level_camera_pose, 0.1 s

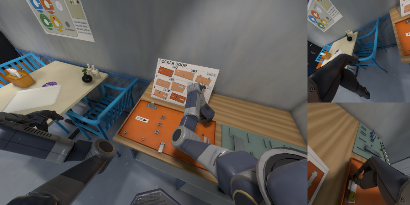R 329 630 444, 1 100 0, 81 0 -58, 0, tips 15 36 125, 16 58 125, 6 44 74, -10 40 66, -21 39 59. L -423 446 261, 0 100 0, 19 0 -98, 96, tips 15 12 123, 21 -106 124, 4 -106 125, -13 -107 122, -28 -104 102. Base. Camera 667, 0 73 68, 100 0 0
R582658361501600500581500442000t500500500i500500500m500500500r500500500l500500500 L394611315500600500519500402096t500500500i500500500m500500500r500500500l500500500 B500500500

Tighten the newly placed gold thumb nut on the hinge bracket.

R582657361500600499572500431001i500502500m500500501 L394611316500600500519500402096
